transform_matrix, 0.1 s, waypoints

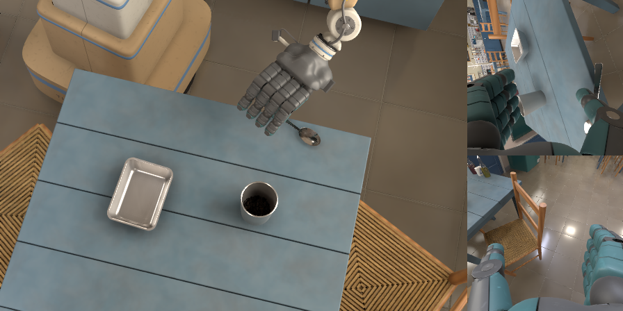R 637 -259 969, 65 47 -60, 59 -80 1, 156, tips 0 -96 181, 43 93 184, 14 93 184, -14 93 184, -43 93 184. L 281 631 836, 79 -24 -56, -54 17 -83, 116, tips 0 75 180, 43 -67 184, 14 -67 184, -14 -67 184, -43 -67 184. Camera 974 802 2499, -32 -11 -94, -46 89 5
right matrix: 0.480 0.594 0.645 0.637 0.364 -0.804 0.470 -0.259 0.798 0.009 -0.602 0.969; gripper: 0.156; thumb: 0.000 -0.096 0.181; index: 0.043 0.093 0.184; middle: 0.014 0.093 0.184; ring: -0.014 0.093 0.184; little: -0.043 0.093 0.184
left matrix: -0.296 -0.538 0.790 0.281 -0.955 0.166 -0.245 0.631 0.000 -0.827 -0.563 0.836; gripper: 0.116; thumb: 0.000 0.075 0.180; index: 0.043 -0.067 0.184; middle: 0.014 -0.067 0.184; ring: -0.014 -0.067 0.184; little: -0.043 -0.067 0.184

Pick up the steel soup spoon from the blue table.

right matrix: 0.479 0.594 0.646 0.636 0.363 -0.805 0.470 -0.260 0.799 0.009 -0.601 0.969
left matrix: -0.290 -0.539 0.791 0.229 -0.957 0.161 -0.242 0.620 0.003 -0.827 -0.562 0.832; gripper: 0.080; thumb: 0.000 0.056 0.181; index: 0.043 -0.047 0.184; middle: 0.014 -0.047 0.184; ring: -0.014 -0.047 0.184; little: -0.043 -0.047 0.184
